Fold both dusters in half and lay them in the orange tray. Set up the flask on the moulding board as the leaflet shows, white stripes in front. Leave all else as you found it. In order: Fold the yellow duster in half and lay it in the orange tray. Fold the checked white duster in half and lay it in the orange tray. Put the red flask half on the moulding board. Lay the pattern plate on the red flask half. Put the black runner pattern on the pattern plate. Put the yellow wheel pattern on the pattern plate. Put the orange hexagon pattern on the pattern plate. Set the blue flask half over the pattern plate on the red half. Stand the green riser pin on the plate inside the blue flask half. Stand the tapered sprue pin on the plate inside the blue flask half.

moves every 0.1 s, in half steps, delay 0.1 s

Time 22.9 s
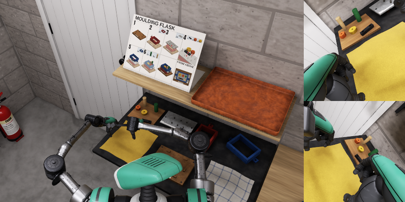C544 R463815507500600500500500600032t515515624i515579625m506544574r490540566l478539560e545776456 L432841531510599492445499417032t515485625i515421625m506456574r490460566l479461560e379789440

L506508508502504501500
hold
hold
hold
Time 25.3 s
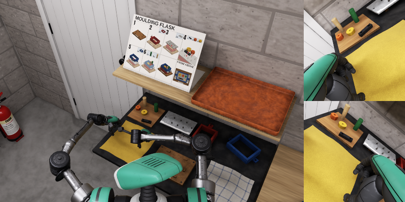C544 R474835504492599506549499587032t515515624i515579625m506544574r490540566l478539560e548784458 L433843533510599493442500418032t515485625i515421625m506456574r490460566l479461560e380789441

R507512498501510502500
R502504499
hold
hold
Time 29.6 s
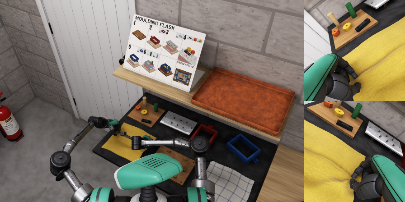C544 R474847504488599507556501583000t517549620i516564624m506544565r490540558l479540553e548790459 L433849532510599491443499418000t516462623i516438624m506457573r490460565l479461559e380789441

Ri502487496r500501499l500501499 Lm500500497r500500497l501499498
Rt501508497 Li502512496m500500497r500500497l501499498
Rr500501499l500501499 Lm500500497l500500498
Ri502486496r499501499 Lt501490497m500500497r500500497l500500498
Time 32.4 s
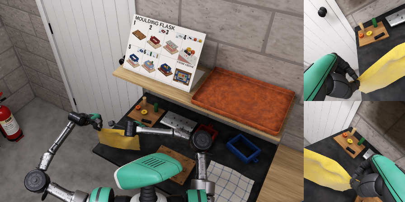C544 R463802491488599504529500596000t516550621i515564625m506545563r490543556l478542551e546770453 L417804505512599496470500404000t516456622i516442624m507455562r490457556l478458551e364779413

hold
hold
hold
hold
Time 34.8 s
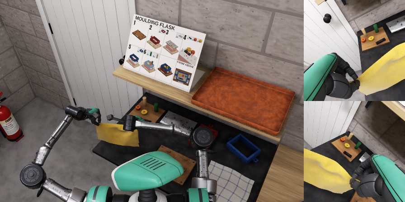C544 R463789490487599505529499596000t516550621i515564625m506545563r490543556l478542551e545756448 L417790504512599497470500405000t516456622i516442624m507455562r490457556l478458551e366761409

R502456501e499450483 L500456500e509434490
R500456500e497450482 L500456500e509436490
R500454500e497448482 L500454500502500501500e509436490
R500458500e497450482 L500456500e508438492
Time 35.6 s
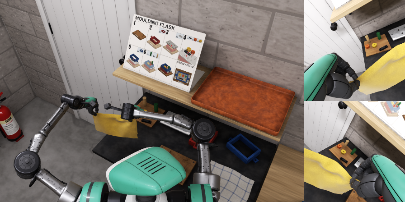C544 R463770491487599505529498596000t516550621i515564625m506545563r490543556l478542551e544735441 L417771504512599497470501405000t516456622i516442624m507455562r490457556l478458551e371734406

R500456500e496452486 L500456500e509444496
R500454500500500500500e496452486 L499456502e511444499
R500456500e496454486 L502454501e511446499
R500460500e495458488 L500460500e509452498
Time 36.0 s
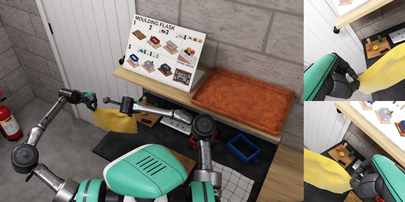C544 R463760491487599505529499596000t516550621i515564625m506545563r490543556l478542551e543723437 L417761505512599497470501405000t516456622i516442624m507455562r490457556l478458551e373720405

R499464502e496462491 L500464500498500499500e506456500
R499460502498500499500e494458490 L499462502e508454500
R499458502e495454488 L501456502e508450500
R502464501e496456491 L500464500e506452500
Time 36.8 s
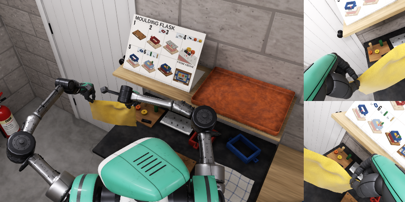C544 R463747491488599504529499596000t516550621i515564625m506545563r490543556l478542551e542710434 L417749505513599496470500405000t516456622i516442624m507455562r490457556l478458551e375705405

hold
hold
hold
hold
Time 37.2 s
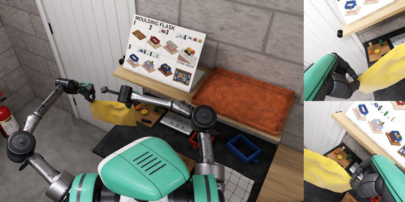C544 R463748492488599504529500596000t516550621i515564625m506545563r490543556l478542551e542710434 L417749505513599496470500405000t516456622i516442624m507455562r490457556l478458551e375706405

hold
hold
hold
hold
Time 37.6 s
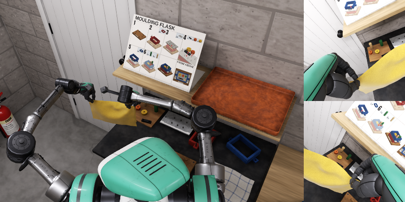C544 R463747491488599504529499596000t516550621i515564625m506545563r490543556l478542551e542710434 L417749505513599496470500405000t516456622i516442624m507455562r490457556l478458551e375706405

hold
hold
R525498484502500499500 L525498484502500499500
R551498466507500498500 L551498466507500498500
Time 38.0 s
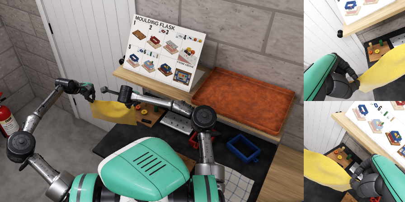C544 R463747491488599504529499596000t516550621i515564625m506545563r490543556l478542551e543709434 L417749505513599496470500404000t516456622i516442624m507455562r490457556l478458551e375705404

R579498447509500498500 L581496448511500497500
R595498435511498497500 L597494436513500497500
R602498431512498495500 L604496431513500497500
R602498431512500495500 L604498431512500495500
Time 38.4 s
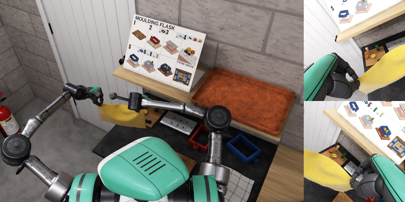C544 R477747483489599511528493596000t516550621i515564625m506545563r490543556l478542551e558708431 L431749497514599503471507405000t516456622i516442624m507455562r490457556l478458551e373703399

R600498432512500495500 L601500435512500495500
R597498436512500495500 L597500436512500495500
R582498444509500496500 L583498446511500497500
R562498457507500498500 L564498458507500496500
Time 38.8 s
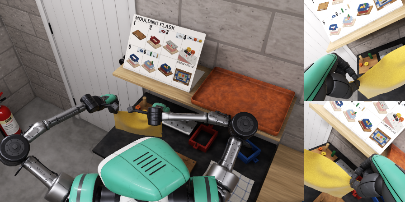C544 R497747470492598520528483595000t516550621i515564625m506545563r490543556l478542551e578709422 L451749484517598511471516406000t516456622i516442624m507455562r490457556l478458551e376696394

R534500476 L533498478
R512500493501500498500 L510500493501500498500
hold
hold
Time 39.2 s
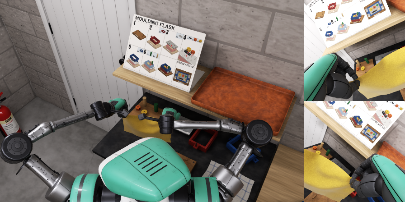C544 R506747464493597524528479594000t516550621i515564625m506545563r490543556l478542551e587711416 L460749478518597515471520406000t516456622i516442624m507455562r490457556l478458551e379692393

hold
hold
hold
hold
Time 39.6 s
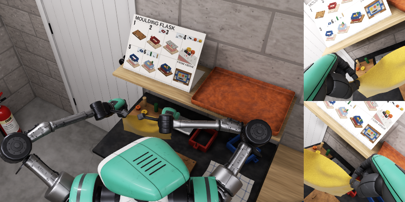C544 R505747464493597523528479594000t516550621i515564625m506545563r490543556l478542551e587710416 L459749478518597515471520406000t516456622i516442624m507455562r490457556l478458551e379692393

hold
hold
hold
hold
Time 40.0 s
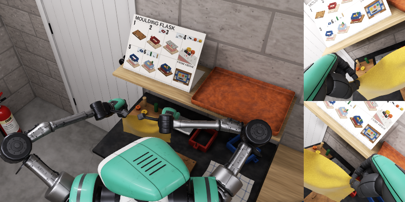C544 R505747464493597523528479594000t516550621i515564625m506545563r490543556l478542551e587710416 L459749478518597515471520406000t516456622i516442624m507455562r490457556l478458551e379692393

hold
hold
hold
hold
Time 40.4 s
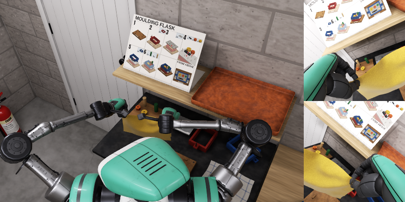C544 R505747464493597523528479594000t516550621i515564625m506545563r490543556l478542551e587710416 L459749478518597515471520406000t516456622i516442624m507455562r490457556l478458551e379692393

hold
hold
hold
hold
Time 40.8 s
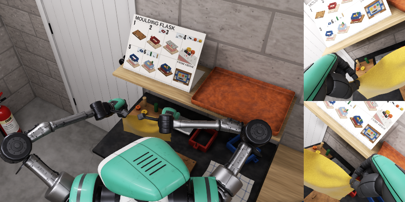C544 R505747464493597523528479594000t516550621i515564625m506545563r490543556l478542551e587710416 L459749478518597515471520406000t516456622i516442624m507455562r490457556l478458551e379692393

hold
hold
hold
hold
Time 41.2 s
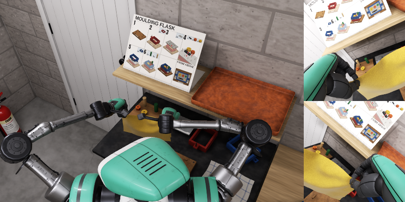C544 R505747464493597523528479594000t516550621i515564625m506545563r490543556l478542551e587710416 L459749478518597515471520406000t516456622i516442624m507455562r490457556l478458551e379692393

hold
R506488508502492501500 L505488495502492499500
R516478517504484499500 L514478487504484499500
R528466525506476500500 L524464480506474500500e525470490
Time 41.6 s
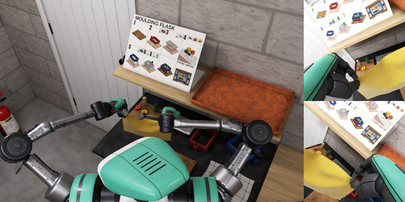C544 R506746466492597524524479595000t516550621i515564625m506545563r490543556l478542551e587711415 L460748478518597516475521406000t516456622i516442624m507455562r490457556l478458551e380691393

R534460528506470500500 L530458475506468502500e526472495
R537456533506466500500 L530454475506466500500e529476500
R535458532506466500500 L528458475506468500500e532476503
R527464528506472502500 L522464479504474499500e529480506
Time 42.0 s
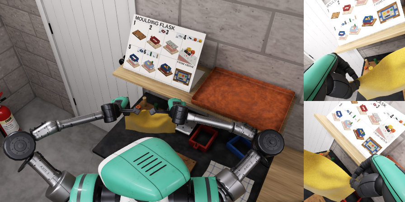C544 R513738471488596526504475597000t516550621i515564625m506545563r490543556l478542551e596715408 L465740473514596524495525403000t516456622i516442624m507455562r490457556l478458551e385686392

R519472520504480501500 L516474486502480499500e523484506
R509486511502490501500 L508486492e515492504
R501494502502496501500 L503494497500496500500e506496502
hold
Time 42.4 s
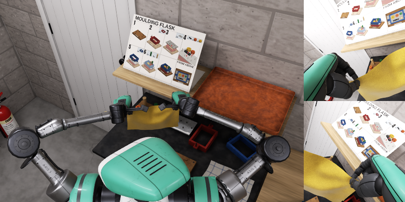C544 R516734475485595526492473596000t516550621i515564625m506545563r490543556l478542551e600718403 L468735471511596527507527404000t516456622i516442624m507455562r490457556l478458551e390682392

hold
hold
hold
L500500500
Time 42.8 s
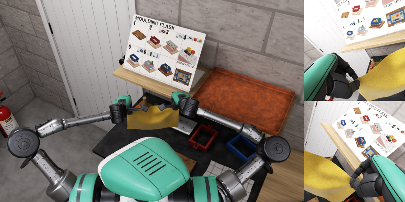C544 R516734475485595527492472596000t516550621i515564625m506545563r490543556l478542551e600718403 L468735471511596527507527404000t516456622i516442624m507455562r490457556l478458551e390682393

R500502500
L500502500
hold
L500500500
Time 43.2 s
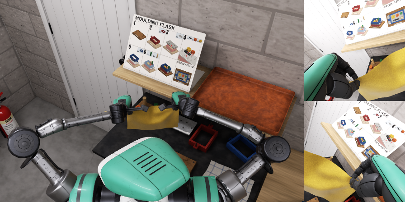C544 R516734475485595527492472596000t516550621i515564625m506545563r490543556l478542551e600718403 L468735471511596527507527404000t516456622i516442624m507455562r490457556l478458551e390682393

hold
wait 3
B501500497
B503501488
B505502475
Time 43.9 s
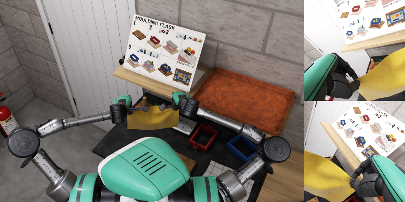C544 R516734475485595527493472596000t516550621i515564625m506545563r490543556l478542551e600718403 L468735471511596527506527404000t516456622i516442624m507455562r490457556l478458551e390682393

B508503462
B511503450
B514504439
B516504430
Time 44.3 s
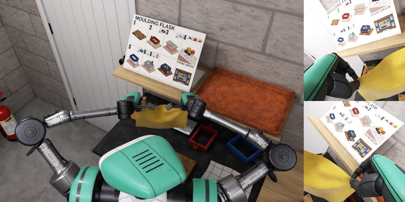C544 R530734474489595529506472596000t516550621i515564625m506545563r490543556l478542551e604718391 L482735477515596526493527404000t516456622i516442624m507455562r490457556l478458551e394682410

B518505423
B519505419
B519505417
B518504418
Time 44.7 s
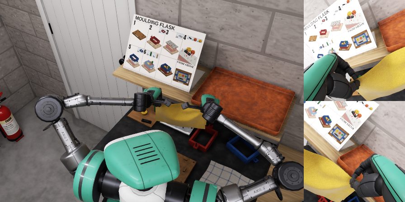C544 R553734469495595530527472592000t516550621i515564625m506545563r490543556l478542551e606718371 L507735482520596522472527408000t516456622i516442624m507455562r490457556l478458551e406682437

B517504421
B516504427
B515504435
B513504445
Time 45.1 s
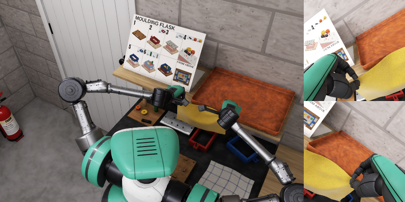C544 R571734460501595531544472585000t516550621i515564625m506545563r490543556l478542551e605718356 L528735482523596518455527414000t516456622i516442624m507455562r490457556l478458551e418682453

B510503456
B507503469
B503501483
hold
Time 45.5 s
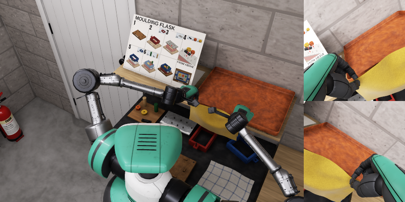C544 R580734454504595530553472580000t516550621i515564625m506545563r490543556l478542551e603718345 L540735480525596515446526420000t516456622i516442624m507455562r490457556l478458551e430682466

hold
hold
hold
hold
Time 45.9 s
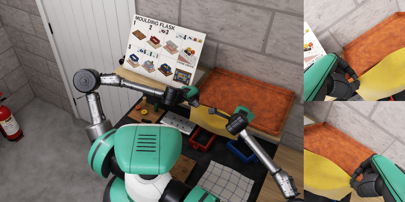C544 R580734453504595531553472580000t516550621i515564625m506545563r490543556l478542551e602718344 L540735479525596515446527420000t516456622i516442624m507455562r490457556l478458551e430682466

hold
hold
hold
hold
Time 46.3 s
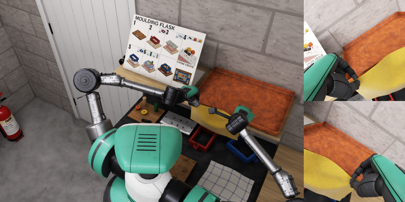C544 R580734453504595530553472580000t516550621i515564625m506545563r490543556l478542551e602718344 L540735479525596515446527420000t516456622i516442624m507455562r490457556l478458551e430682466

hold
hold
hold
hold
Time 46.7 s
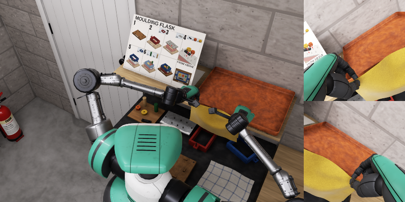C544 R580734453504595530553472580000t516550621i515564625m506545563r490543556l478542551e602718344 L540735480525596515446527420000t516456622i516442624m507455562r490457556l478458551e430682466

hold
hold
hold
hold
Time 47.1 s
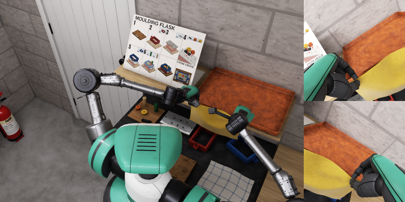C544 R580734453504595530553472580000t516550621i515564625m506545563r490543556l478542551e602718344 L540735479525596515446527420000t516456622i516442624m507455562r490457556l478458551e430682466

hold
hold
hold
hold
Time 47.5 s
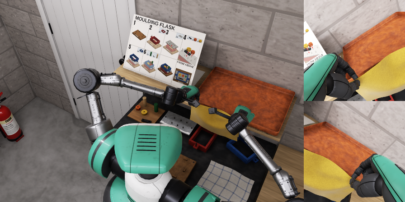C544 R580734453504595530553472580000t516550621i515564625m506545563r490543556l478542551e602718344 L540735479525596515446527420000t516456622i516442624m507455562r490457556l478458551e430682466

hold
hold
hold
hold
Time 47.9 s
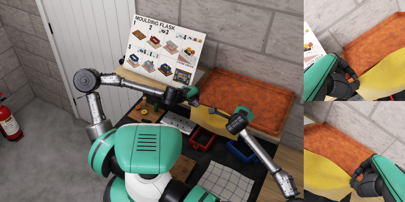C544 R580734453504595530553472580000t516550621i515564625m506545563r490543556l478542551e602718344 L540735479525596515446527420000t516456622i516442624m507455562r490457556l478458551e430682466

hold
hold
R480500513 L480500513e478524521
R455500529 L455500527e452544532
R428498549 L429500545e425560529
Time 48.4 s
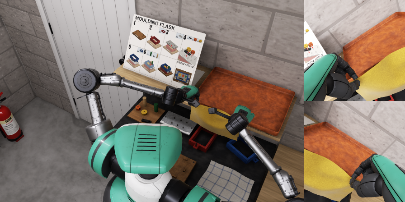C544 R578734454504595531553472580000t516550621i515564625m506545563r490543556l478542551e602716348 L538735481525596515446527420000t516456622i516442624m507455562r490457556l478458551e426686470

R413498559 L414500557500498500500e409560512
R406498561501498498500 L407500559e405570505
R405498559 L405498557e410584504
R407498559500498500500 L408500555e417602508
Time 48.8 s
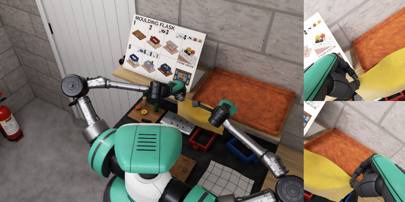C544 R563734464504595530553472580000t516550621i515564625m506545563r490543556l478542551e599710362 L524735490526595515446527420000t516456622i516442624m507455562r490457556l478458551e412696472

R409500560 L410500556502498501500e429616509
R409500560 L409502558
R411500558 L412504556499498502500
R426498548501498498500 L427502546499498502500
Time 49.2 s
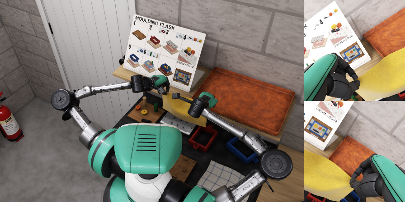C544 R543734478504595530552473581000t516550621i515564625m506545563r490543556l478542551e588703385 L503735503526595516447528420000t516456622i516442624m507455562r490457556l478458551e395726473

R447498535 L445500533
R472498517 L470498517
hold
hold
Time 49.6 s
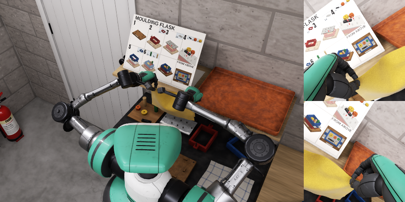C544 R532734484505595530551472581000t516550621i515564625m506545563r490543556l478542551e582701392 L494736509526595516447527420000t516456622i516442624m507455562r490457556l478458551e393737473

hold
hold
hold
hold
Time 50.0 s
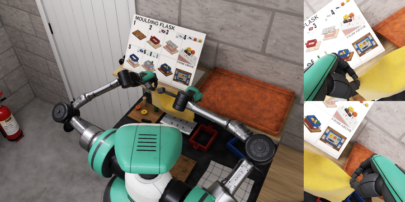C544 R533734484504595530551472581000t516550621i515564625m506545563r490543556l478542551e582701392 L494735509525595516447527420000t516456622i516442624m507455562r490457556l478458551e393737473

hold
hold
hold
L498500499
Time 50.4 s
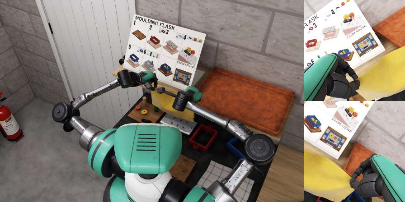C544 R533734484504595530551472581000t516550621i515564625m506545563r490543556l478542551e582701392 L494735509525595516447527420000t516456622i516442624m507455562r490457556l478458551e393737473

hold
Le505506505
Re501500498 L501498498e507508506
Le508510508
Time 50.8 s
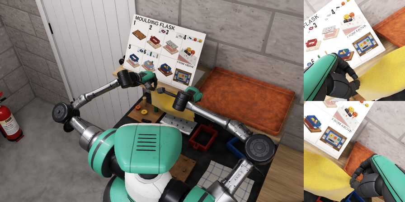C544 R533734484504595530551472581000t516550621i515564625m506545563r490543556l478542551e582701392 L494736509525595516447527419000t516456622i516442624m507455562r490457556l478458551e394737473

L502498499
hold
hold
hold
